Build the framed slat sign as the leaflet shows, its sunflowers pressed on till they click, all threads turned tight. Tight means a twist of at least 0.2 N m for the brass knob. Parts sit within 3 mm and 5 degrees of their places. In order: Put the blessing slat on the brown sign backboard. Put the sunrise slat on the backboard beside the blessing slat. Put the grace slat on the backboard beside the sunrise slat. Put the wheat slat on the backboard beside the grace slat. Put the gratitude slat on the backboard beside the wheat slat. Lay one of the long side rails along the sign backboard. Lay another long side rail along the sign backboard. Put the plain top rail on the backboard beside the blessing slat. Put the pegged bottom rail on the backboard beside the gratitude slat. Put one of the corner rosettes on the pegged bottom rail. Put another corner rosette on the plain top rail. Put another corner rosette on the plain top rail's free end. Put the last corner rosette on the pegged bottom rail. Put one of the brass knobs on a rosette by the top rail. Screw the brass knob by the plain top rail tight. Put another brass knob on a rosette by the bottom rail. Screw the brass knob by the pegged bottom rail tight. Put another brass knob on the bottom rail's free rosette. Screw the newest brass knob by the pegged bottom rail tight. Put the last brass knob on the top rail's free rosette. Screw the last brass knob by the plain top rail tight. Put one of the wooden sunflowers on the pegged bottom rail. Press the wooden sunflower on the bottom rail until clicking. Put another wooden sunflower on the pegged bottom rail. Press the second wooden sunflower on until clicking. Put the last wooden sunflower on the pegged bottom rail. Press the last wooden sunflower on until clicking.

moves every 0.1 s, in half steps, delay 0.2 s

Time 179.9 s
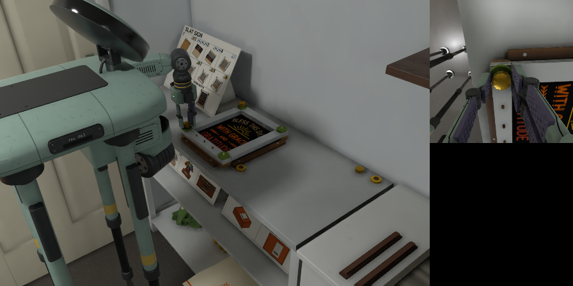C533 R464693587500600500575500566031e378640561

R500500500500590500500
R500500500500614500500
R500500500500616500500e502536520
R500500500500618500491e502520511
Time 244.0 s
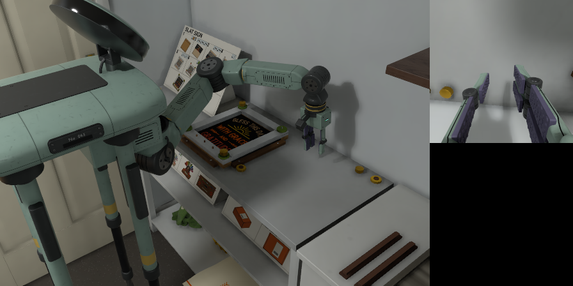C533 R580692533509599505430503572037e496642573

R599506465502460493500
R593510453504460493500
R580518447503464494500
R559528455504470496500
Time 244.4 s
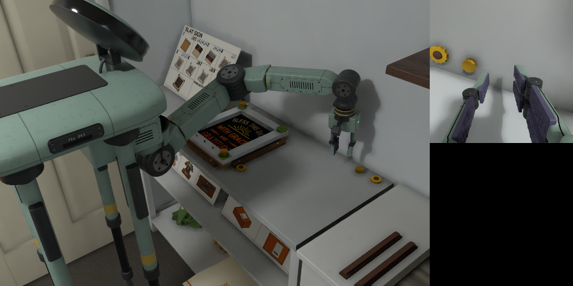C533 R600693526510599509413504550037e512644556

R538532473503476497500
R517522489
R506508497500496497500
hold
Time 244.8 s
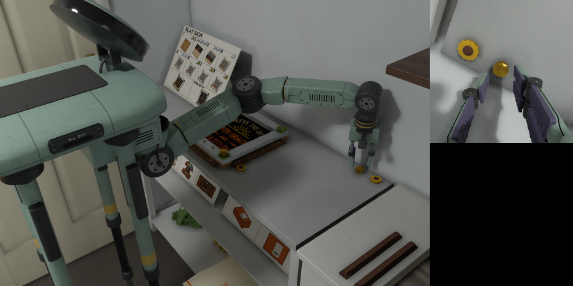C533 R609698520509599513406504534037e520648545

hold
R499518499
R497534497
R496536498
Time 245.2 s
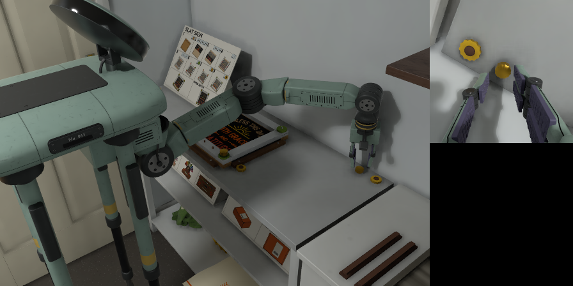C533 R609699520510599513406505534037e520648546

R499526499
R500512500
hold
hold
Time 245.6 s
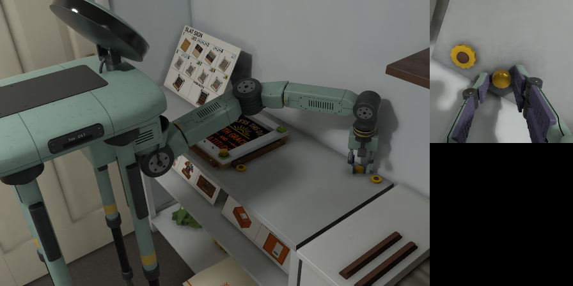C533 R609704520510599513406505534037e520650547

R500502500500500500483
hold
hold
hold
hold
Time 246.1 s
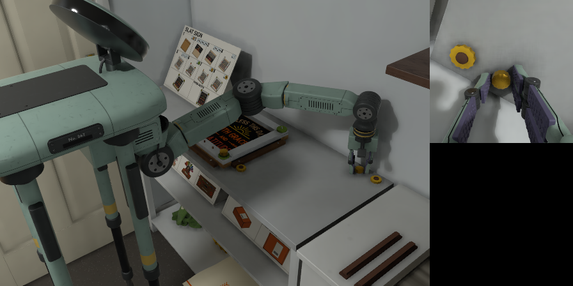C533 R609705520510599513406505534026e520650547

hold
R501500499501500499491
hold
hold
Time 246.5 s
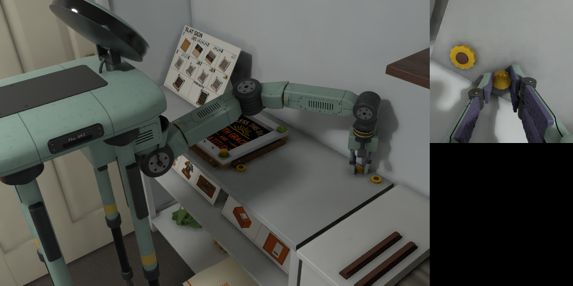C533 R609705520510599513406505534025e520650547

hold
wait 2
R499476501499496499500
R496450504500488500500
R480424514500476500500
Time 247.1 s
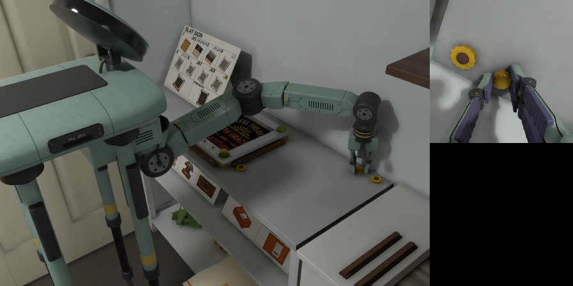C533 R609704519510599514406505534025e520650547

R458420523500468500500
R434436540500462500500
R413462554500460503500
R407488562500460503500
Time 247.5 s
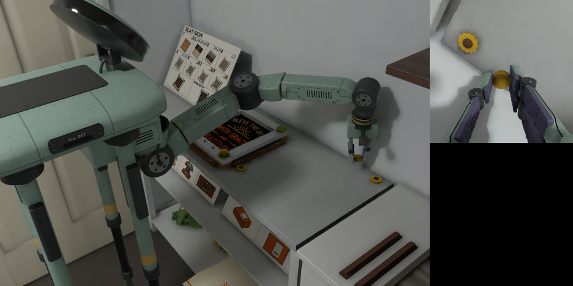C533 R603690523509598515402506517025e514641551

R406498566500458503500e435494580
R410500574500458503500e434504579
R413500579499458501500
R420500584499458501500
